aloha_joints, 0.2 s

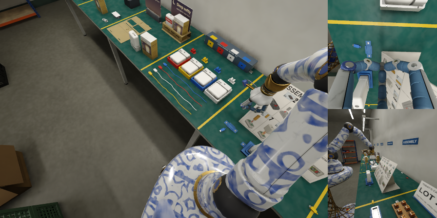R joints 8 31 2 107 -1 42 47, 506 -50 146, 1 0 -100, 60 -80 0, 10, tips 0 -14 132, 11 6 132, -11 6 132. Torso joints 583. Base. Camera -2 180 788, 42 21 -88, 44 -90 0
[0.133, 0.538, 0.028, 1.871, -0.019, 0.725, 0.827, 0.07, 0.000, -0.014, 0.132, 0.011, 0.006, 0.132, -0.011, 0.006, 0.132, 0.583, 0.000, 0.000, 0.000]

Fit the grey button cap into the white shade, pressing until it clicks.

[0.225, 0.422, 0.000, 2.016, -0.004, 0.710, 0.760, 0.00, 0.000, -0.007, 0.128, 0.003, 0.001, 0.126, -0.002, 0.001, 0.126, 0.583, 0.000, 0.000, 0.000]
